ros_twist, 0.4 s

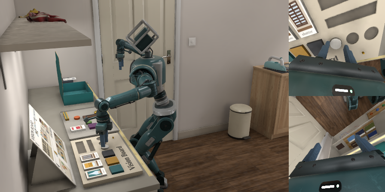R 280 -360 204, 0 0 -100, 0 100 0, 110. L 217 725 53, -1 1 -100, -9 -100 -1, 45. Base. Camera -95 2038 767, 7 -94 -33, -100 -7 -2

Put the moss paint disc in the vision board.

right_twist: {linear: {x: 0.000, y: 0.000, z: 0.000}, angular: {x: 0.00, y: 0.00, z: 0.00}}
right_gripper: {position: 0.110}
left_twist: {linear: {x: 0.082, y: -0.159, z: 0.030}, angular: {x: -0.01, y: 0.00, z: -0.08}}
left_gripper: {position: 0.050}
cmd_vel: {linear: {x: 0.000, y: 0.000}, angular: {z: 0.000}}
